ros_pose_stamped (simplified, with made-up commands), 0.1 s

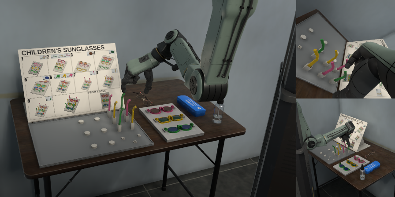R 457 -312 145, 22 -15 -96, 82 56 10, 51, tips 20 4 149, 20 96 150, 8 53 89, -13 48 79. Base. Camera 8 897 722, 27 -86 -43, -94 -33 6
pose: {position: {x: 0.4567, y: -0.3121, z: 0.1452}, orientation: {x: 0.470, y: 0.872, z: -0.013, w: 0.135}}
gripper: {position: 0.0509}
thumb: {thumb_x: 0.0199, thumb_y: 0.0044, thumb_z: 0.1486}
index: {index_x: 0.0195, index_y: 0.0961, index_z: 0.1499}
middle: {middle_x: 0.0083, middle_y: 0.0526, middle_z: 0.0893}
ring: {ring_x: -0.0134, ring_y: 0.0481, ring_z: 0.0795}
base: {forward: 0.0000, left: 0.0000, turn_left: 0.000}

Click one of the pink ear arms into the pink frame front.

pose: {position: {x: 0.4724, y: -0.2839, z: 0.1391}, orientation: {x: 0.481, y: 0.866, z: -0.015, w: 0.134}}
gripper: {position: 0.0369}
thumb: {thumb_x: 0.0199, thumb_y: 0.0154, thumb_z: 0.1486}
index: {index_x: 0.0195, index_y: 0.0851, index_z: 0.1499}
middle: {middle_x: 0.0083, middle_y: 0.0523, middle_z: 0.0888}
ring: {ring_x: -0.0134, ring_y: 0.0481, ring_z: 0.0787}
base: {forward: 0.0001, left: 0.0001, turn_left: 0.000}
